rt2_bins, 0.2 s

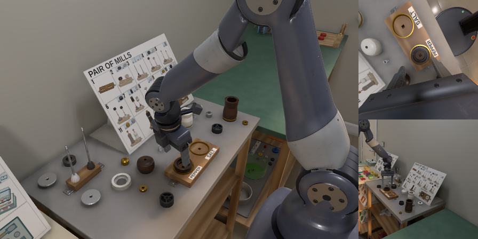R 444 -29 79, -5 -18 -98, -97 24 0, 71. Base. Camera 95 489 648, 45 -68 -58, -83 -55 1

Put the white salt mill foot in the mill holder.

0 143 144 130 123 129 155 89 128 128 128
